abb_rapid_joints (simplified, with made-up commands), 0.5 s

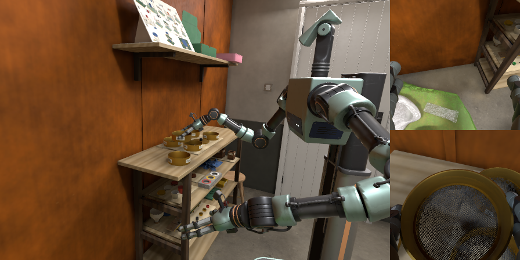R joints 21 15 100 16 -67 89, 686 -303 113, 81 4 -59, 6 -100 1, 122, tips 0 -71 147, 12 67 147, -12 68 147. L joints -31 65 106 112 -15 27, 479 376 -1, 73 -43 -53, -52 -85 -3, 126, tips 0 75 145, 12 -74 147, -12 -74 147. Torso joints 695. Base. Camera 412 1005 449, 14 -96 -22, -99 -15 4
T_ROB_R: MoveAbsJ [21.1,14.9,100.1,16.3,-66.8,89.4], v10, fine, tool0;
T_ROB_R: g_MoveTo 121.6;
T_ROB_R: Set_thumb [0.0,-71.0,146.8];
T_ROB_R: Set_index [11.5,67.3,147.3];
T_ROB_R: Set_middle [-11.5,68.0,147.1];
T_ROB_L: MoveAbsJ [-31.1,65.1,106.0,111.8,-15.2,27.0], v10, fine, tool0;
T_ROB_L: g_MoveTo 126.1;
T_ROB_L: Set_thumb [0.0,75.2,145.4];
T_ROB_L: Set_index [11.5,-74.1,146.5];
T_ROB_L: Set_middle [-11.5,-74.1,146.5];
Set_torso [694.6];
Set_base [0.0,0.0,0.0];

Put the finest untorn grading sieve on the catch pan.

T_ROB_R: MoveAbsJ [22.3,4.9,99.4,31.0,-73.8,62.9], v300, fine, tool0;
T_ROB_R: g_MoveTo 107.1;
T_ROB_R: Set_thumb [0.0,-59.9,150.2];
T_ROB_R: Set_index [11.5,55.9,150.1];
T_ROB_R: Set_middle [-11.5,55.7,150.1];
Set_base [0.0,-0.1,0.0];
